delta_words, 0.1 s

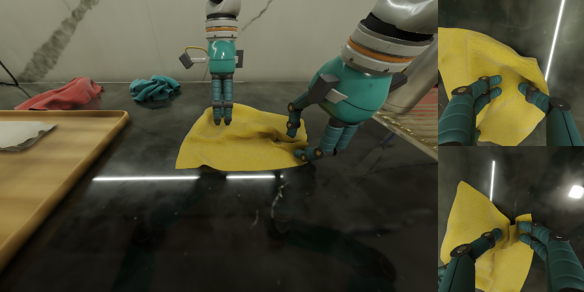R 154 181 214, -5 97 23, 25 24 -94, 28, tips 0 -24 146, 12 21 146, -12 21 146. L 8 182 315, 2 99 -17, -1 17 99, 26, tips 0 20 144, 12 -23 146, -12 -23 147. Base. Head 0 42. Camera 1052, 0 67 74, 100 0 0

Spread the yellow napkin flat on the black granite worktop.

R right 2 down 3 near 5 tipaway 0 open 4t500500500i500505501m500504501 L left 1 down 2 away 9 tipaway 0 open 7t500506502i500500500m500499500 B500500500
